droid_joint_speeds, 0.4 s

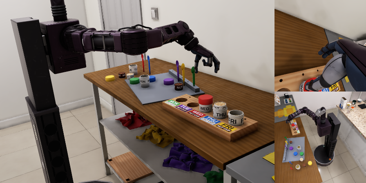R joints 94 73 -95 97 -126 76 -109, 518 -437 185, -1 -5 -100, 74 -67 3, 67, tips 13 -1 105, 20 79 105, 6 79 105, -8 34 55, -17 33 50. Torso joints 702. Base. Camera -275 -1372 549, 42 84 -34, 88 -47 -9

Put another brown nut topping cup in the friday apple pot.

[0.47, -0.50, -0.61, 0.23, 0.17, 0.14, 0.69, 0.17, 0.000, 0.000, 0.000, 0.000, 0.000, 0.000, 0.000, 0.000, 0.000, 0.000, 0.000, 0.000, 0.000, 0.000, 0.000, -0.011, 0.000, 0.000, 0.000]
